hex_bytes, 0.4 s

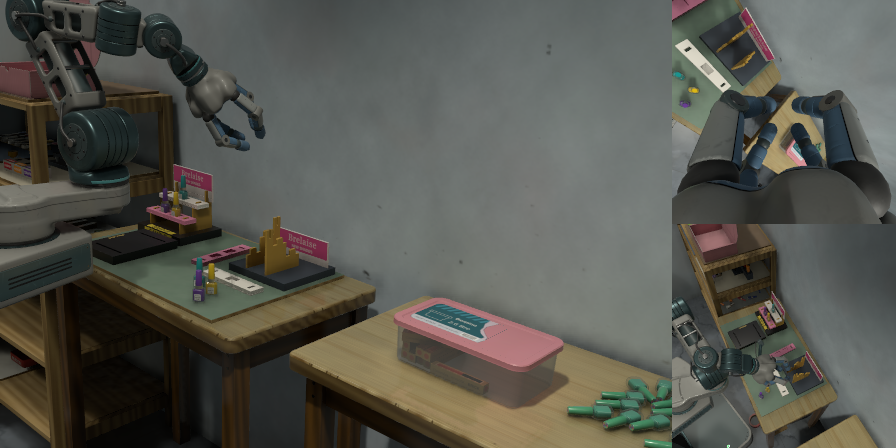R -166 266 1532, 58 73 38, 76 -30 -58, 36, tips 0 -28 158, 27 0 158, 0 27 158, -27 0 158. Camera 635, 1 28 96, 100 -4 0

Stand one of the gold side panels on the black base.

812682B4C95A69D57FC6C800800800800800800800800800800800800
